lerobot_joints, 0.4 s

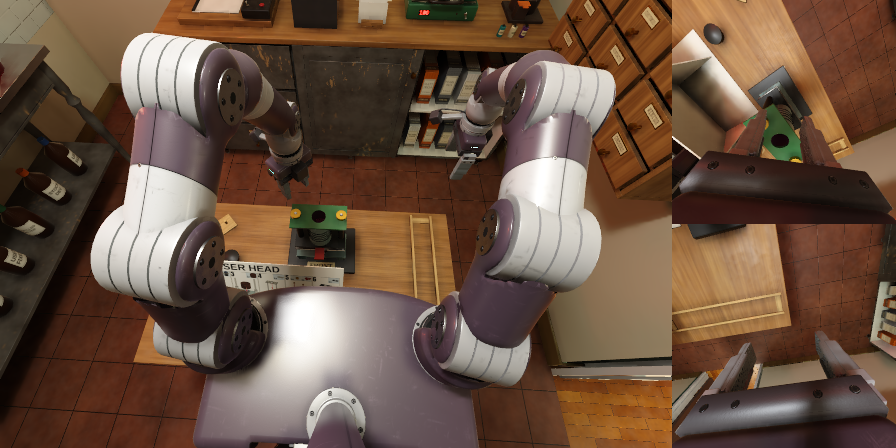R joints 12 33 26 71 0 50 78, 523 -283 312, 0 0 -100, 100 0 0, 83. L joints -9 16 31 98 0 34 -124, 425 129 306, 0 0 -100, 73 -68 0, 47. Torso joints 836. Base. Head 3 63. Camera 6 3 932, 45 2 -89, 5 -100 0
{"right_j1.pos": 11.6, "right_j2.pos": 32.9, "right_j3.pos": 26.2, "right_j4.pos": 70.8, "right_j5.pos": 0.2, "right_j6.pos": 49.9, "right_j7.pos": 78.0, "right_grip.pos": 89, "left_j1.pos": -9.2, "left_j2.pos": 16.5, "left_j3.pos": 31.0, "left_j4.pos": 98.0, "left_j5.pos": 0.3, "left_j6.pos": 34.4, "left_j7.pos": -124.3, "left_grip.pos": 50, "t1.pos": 836.0, "forward.pos": 0.0, "left.pos": 0.0, "turn_left.pos": 0.0, "pan.pos": 2.9, "tilt.pos": 63.0}

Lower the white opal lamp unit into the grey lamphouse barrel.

{"right_j1.pos": 11.8, "right_j2.pos": 31.2, "right_j3.pos": 27.0, "right_j4.pos": 72.4, "right_j5.pos": 0.3, "right_j6.pos": 49.0, "right_j7.pos": 77.8, "right_grip.pos": 89, "left_j1.pos": -9.4, "left_j2.pos": 15.0, "left_j3.pos": 31.4, "left_j4.pos": 99.5, "left_j5.pos": 0.3, "left_j6.pos": 33.7, "left_j7.pos": -124.0, "left_grip.pos": 50, "t1.pos": 836.0, "forward.pos": -48.6, "left.pos": 0.0, "turn_left.pos": -0.1, "pan.pos": 2.9, "tilt.pos": 62.9}
